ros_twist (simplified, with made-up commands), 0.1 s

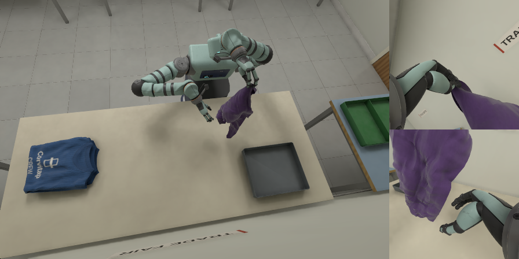R 475 -86 211, 2 62 -78, 100 -2 1, 53, tips 13 7 105, 18 72 106, 3 72 105. L 557 -1 587, 66 23 -71, -67 -23 -70, 0, tips 11 -47 99, 17 -36 101, 0 -48 105. Base. Camera 980 -313 1202, -39 11 -92, 13 99 6

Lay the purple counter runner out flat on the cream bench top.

right_twist: {linear: {x: 0.042, y: 0.011, z: 0.022}, angular: {x: 0.33, y: -0.02, z: -0.39}}
right_gripper: {position: 0.053}
right_thumb: {thumb_x: 0.000, thumb_y: 0.000, thumb_z: 0.000}
right_index: {index_x: 0.000, index_y: 0.000, index_z: 0.000}
right_middle: {middle_x: 0.000, middle_y: 0.000, middle_z: 0.000}
left_twist: {linear: {x: 0.000, y: 0.000, z: 0.000}, angular: {x: 0.00, y: 0.00, z: 0.00}}
left_gripper: {position: 0.000}
left_thumb: {thumb_x: 0.000, thumb_y: 0.000, thumb_z: 0.000}
left_index: {index_x: 0.000, index_y: 0.000, index_z: 0.000}
left_middle: {middle_x: 0.000, middle_y: 0.000, middle_z: 0.000}
cmd_vel: {linear: {x: 0.000, y: 0.000}, angular: {z: 0.00}}
